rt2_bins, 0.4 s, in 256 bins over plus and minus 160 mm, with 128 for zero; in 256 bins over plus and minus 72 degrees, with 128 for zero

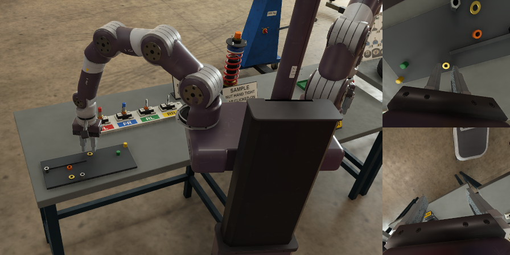R 269 -365 229, 0 0 -100, 0 100 0, 94. L 275 542 44, 0 0 -100, 16 99 0, 27. Base. Camera -859 378 1013, 78 -15 -60, -12 -99 9

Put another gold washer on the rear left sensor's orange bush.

0 128 128 128 128 128 128 0 128 128 116 128 128 128 182 128 128 128
